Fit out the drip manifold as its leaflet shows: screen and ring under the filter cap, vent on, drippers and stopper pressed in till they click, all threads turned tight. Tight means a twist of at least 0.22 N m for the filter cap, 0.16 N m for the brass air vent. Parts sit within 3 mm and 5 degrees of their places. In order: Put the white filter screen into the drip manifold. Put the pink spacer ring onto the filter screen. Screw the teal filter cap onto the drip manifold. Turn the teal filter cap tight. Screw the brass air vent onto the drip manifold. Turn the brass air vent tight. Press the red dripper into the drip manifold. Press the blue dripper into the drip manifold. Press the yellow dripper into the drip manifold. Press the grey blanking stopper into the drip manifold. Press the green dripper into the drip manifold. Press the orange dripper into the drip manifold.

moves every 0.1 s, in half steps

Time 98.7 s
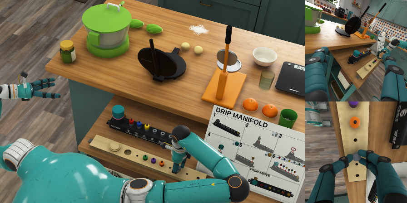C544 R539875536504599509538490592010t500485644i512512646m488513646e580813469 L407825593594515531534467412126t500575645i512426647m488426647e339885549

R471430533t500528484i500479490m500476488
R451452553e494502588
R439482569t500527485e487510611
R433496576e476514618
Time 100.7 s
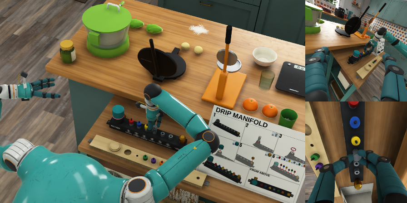C544 R513867582507599509537489592009t500486644i512511646m488513646e561819523 L407825593594515531534467412126t500575645i512426647m488426647e339885549

R500516500
R500516500
R500518500
R500518500
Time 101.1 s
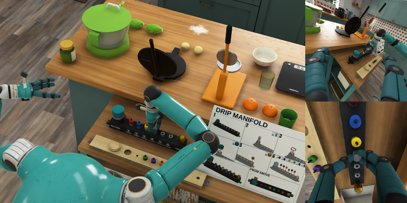C544 R513870582507599510537488592009t500486644i512511645m488513646e561821523 L407825593594515531534467412126t500575645i512426647m488426647e339885549

R500522500
R500528500
R502528499
R500524500
R500516500
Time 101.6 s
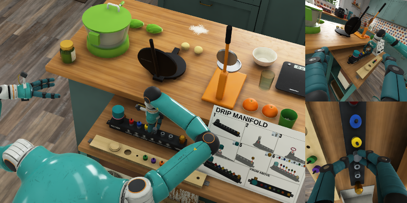C544 R513870582507599511538488592009t500487643i512511645m488514646e561821523 L407825593594515531534467412126t500575645i512426647m488426647e339885549

R500506500
R500500500
R500494500
R500492500
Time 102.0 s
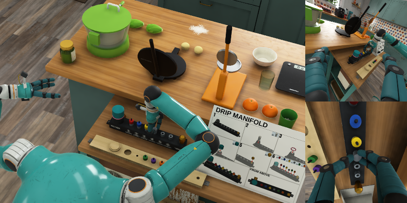C544 R513870582507599509537489592009t500487644i512511646m488514646e561821523 L407825593594515531534467412126t500575645i512426647m488426647e339885549

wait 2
R500496500t500514493i500489495m500488495
R500500500t500501500i500499500m500499500
Rt500499500i500501500m500501500
R500496500t500498500i500503500m500503500
R499480498t500497500i500504500m500504500
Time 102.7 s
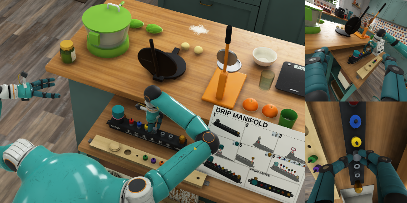C544 R513870582507599509537489592014t500484644i512513646m488516647e561821523 L407825593594515531534467412126t500575645i512426647m488426647e339885549

R497460493
R487460462t500498500i500505500m500503500e508470488
R474470428t500498501
R471488408t500498501
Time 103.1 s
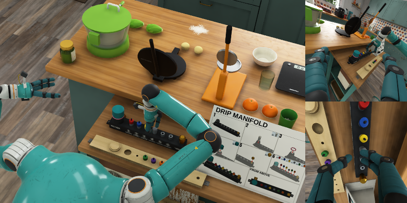C544 R510862574507599510537488592020t500481644i512518646m488519647e563816520 L407825593594515531534467412126t500575645i512426647m488426647e339885549

R472506403499500503500t500498501i500502500m500501500
R474524404498500505500t500498500
R478536413498502505500
R485544443497502503500t500499500
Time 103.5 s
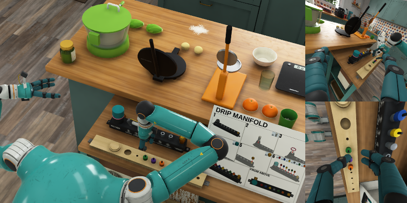C544 R505866554505599510538489592024t500479645i512520646m488520647e568817513 L407825593594515531534467412126t500575645i512426647m488426647e339885549

R493544475e509516491
R497530493
hold
hold
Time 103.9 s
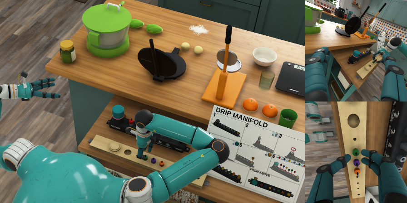C544 R504872551504599509538490592024t500479645i512520646m488520647e569819512 L407825593594515531534467412126t500575645i512426647m488426647e339885549

hold
R501514502
R503528501
R502532499
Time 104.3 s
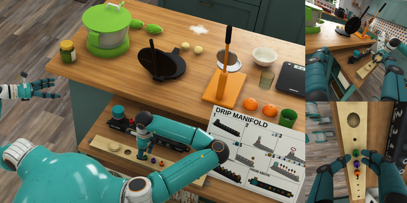C544 R504875551504600509538490592024t500479645i512520646m488520647e569821512 L407825593594515531534467412126t500575645i512426647m488426647e339885549

R500528500t500504500i500497500m500496500
R500518500i500496500m500495500
R500510500t500504500m500495500
Rt500504500i500496500m500495500
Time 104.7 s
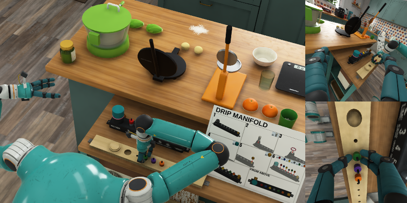C544 R504879551504600509538490592017t500482645i512517646m488516647e569823512 L407825593594515531534467412126t500575645i512426647m488426647e339885549

Rt500504500i500496500m500495500
Rt500502501i500496501m500494500
R501500502t500500501i500501500m500498499
R500482500t500511495i500492497m500491496
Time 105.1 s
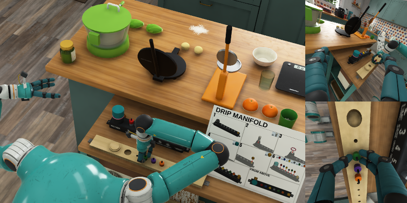C544 R504879551504600509538490592014t500483646i512514647m488514648e569823513 L407825593594515531534467412126t500575645i512426647m488426647e339885549

R503460503t500523488i500484492m500482491
R514438516t500525486i500483492m500482491
R525430535t500521490i500485494m500483493
R542452558e501478493
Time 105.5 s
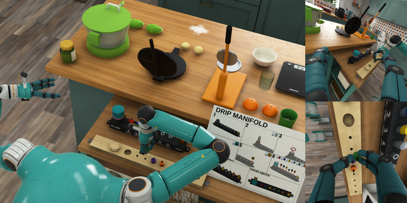C544 R507867554504600509538490592010t500486644i512512645m488513646e569818512 L407825593594515531534467412126t500575645i512426647m488426647e339885549

R554482576m500482493e500494500
R558496586t500521490i500485494m500481492e495504509
R551500584502498499500t500522489i500484493m500479491
R539502568t500525486i500482491m500477489
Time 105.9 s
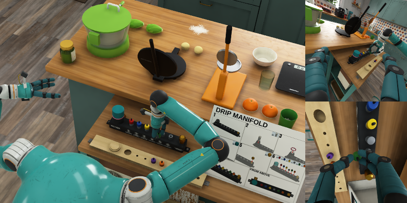C544 R519865572503600508538491592009t500486644i512512646m488513647e568818513 L407825593594515531534467412126t500575645i512426647m488426647e339885549

R527502549502500499500t500527485i500479490m500475488
R514502527t500527484i500480490
hold
hold
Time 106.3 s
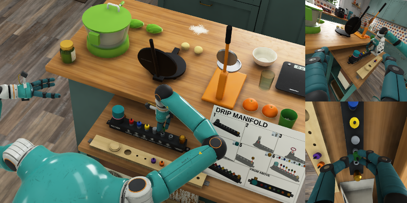C544 R522865579503600509538491592009t500487644i512512645m488513647e567818516 L407825593594515531534467412126t500575645i512426647m488426647e339885549

hold
R500506500500500496500
R498510501499500492500
R498512501499500494500
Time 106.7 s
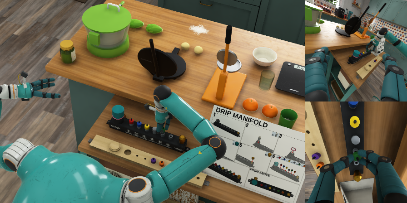C544 R522866579506599509538490592009t500487644i512512645m488513647e566819517 L407825593594515531534467412126t500575645i512426647m488426647e339885549

R500514500
R499516498
R500518500
R500518500
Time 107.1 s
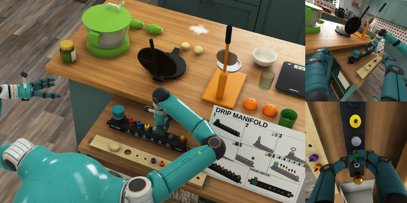C544 R522869579508599509538489592009t500487644i512512645m488513647e566820517 L407825593594515531534467412126t500575645i512426647m488426647e339885549

R500518500
R500522500
R500528500
R500526500
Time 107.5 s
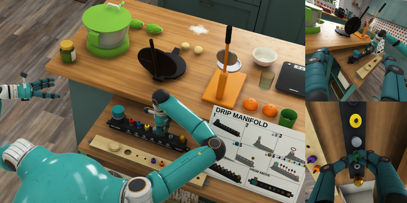C544 R522870579508599510538488592009t500487643i512512645m488513646e566821516 L407825593594515531534467412126t500575645i512426647m488426647e339885549

R500524500
R500516500
R500506500
R500498500
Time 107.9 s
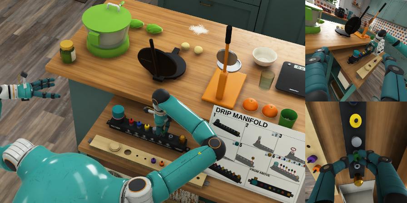C544 R522870579508599509538488592009t500487643i512512645m488513646e566821517 L407825593594515531534467412126t500575645i512426647m488426647e339885549

R500492500
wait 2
R500496500500500500500t500521490i500484493m500481492
R500500500t500507497i500494498m500493498
Rt500499500i500501500m500501500
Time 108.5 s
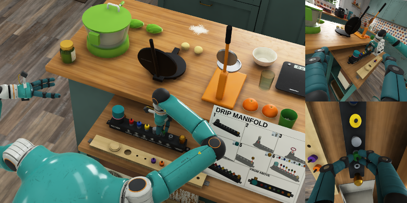C544 R522870579508599509537489592010t500486644i512513646m488513647e566821517 L407825593594515531534467412126t500575645i512426647m488426647e339885549

R500498500t500498500i500502500m500502500
R500484500t500497500i500503500m500503500
R498468495i500503500m500503500
R494460472t500498500
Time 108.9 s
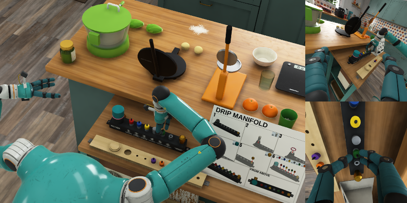C544 R522866578508599509537489592016t500483644i512516646m488516647e566819517 L407825593594515531534467412126t500575645i512426647m488426647e339885549

R489462446t500498500i500503500m500504499
R489478426t500497501i500503501
R490496415499500503500e527486448
R498508409t500498501i500502501e531490438
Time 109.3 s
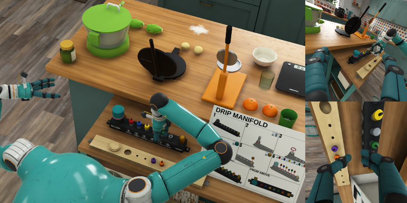C544 R520861561507599509537489592022t500480645i512519647m488520646e571815508 L407825593594515531534467412126t500575645i512426647m488426647e339885549

R505516410500500504500e532496429
R509528417498500505500t500499500i500501500e531502427
R508538431498500505500e525506434
R505540458
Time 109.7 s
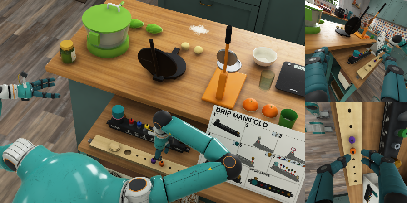C544 R522868544504599510538489592024t500479645i512520647m488520646e577815493 L407825593594515531534467412126t500575645i512426647m488426647e339885549

R502538484
R500524496
hold
R500500500
hold
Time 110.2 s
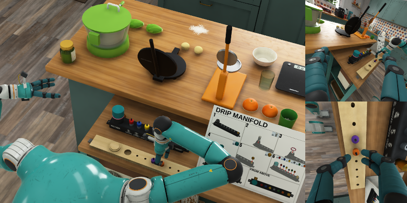C544 R522872543504599509538490592024t500479645i512520647m488520646e578817491 L407825593594515531534467412126t500575645i512426647m488426647e339885549

R500502500
R500514500
R501526502
R501530502
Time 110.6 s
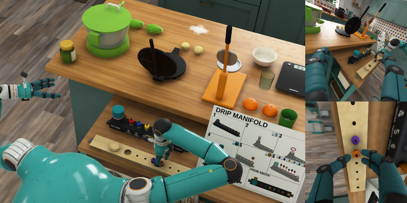C544 R522876543504600509538490592024t500479645i512520647m488520646e578818491 L407825593594515531534467412126t500575645i512426647m488426647e339885549

R500526500t500504500i500496500m500497500
R500518500i500495500m500496500
R500510500t500504500i500495500
Rt500504500i500495500m500496500
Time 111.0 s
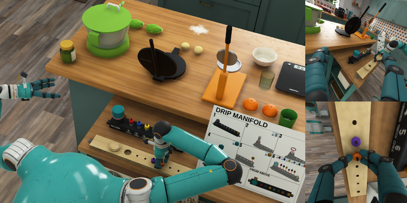C544 R522879543504600509538490592017t500483645i512516647m488517646e578820491 L407825593594515531534467412126t500575645i512426647m488426647e339885549

Rt500504501i500495500m500496501
R500502500t500502501i500494500
R500500500t500504498i500495498m500497499
R500482500t500516492i500487494m500488494
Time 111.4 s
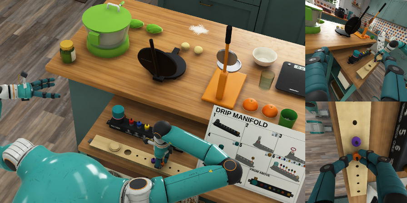C544 R522879543504600509538490592014t500484646i512513648m488515647e578820491 L407825593594515531534467412126t500575645i512426647m488426647e339885549

R502460504t500527485i500479489m500480490
R505438520t500523488i500483492m500483492
R510430542t500520490i500487494m500485493e492470517
R518452569i500488495m500484493
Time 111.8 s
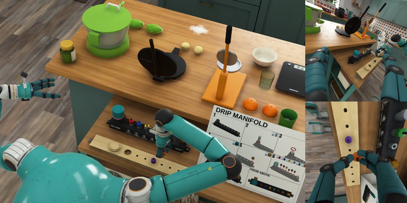C544 R523867548504599509538490592009t500486644i512510645m488514646e577816493 L407825593594515531534467412126t500575645i512426647m488426647e339885549

R525482590500500500500t500519491
R529498599t500520490i500486494m500483493
R529502594t500523487i500484492m500480491
R525502574t500526486i500482492m500478490
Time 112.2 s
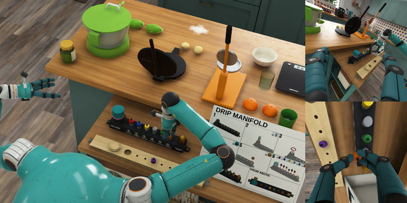C544 R529865570503600508538491592009t500487644i512510645m488514646e573818505 L407825593594515531534467412126t500575645i512426647m488426647e339885549

R519502551t500527485i500481491m500477489
R510502526
Rt500524487i500483492m500478490
R501500502t500519491i500488495m500483493
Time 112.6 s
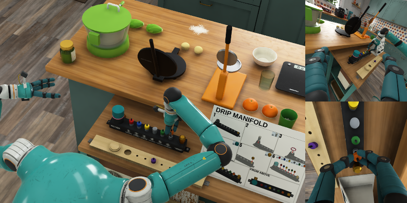C544 R531865575503600509538491592009t500487644i512510645m488514646e571819509 L407825593594515531534467412126t500575645i512426647m488426647e339885549

R500500500502500499500t500518491
hold
R500506500
R498510501499500498500
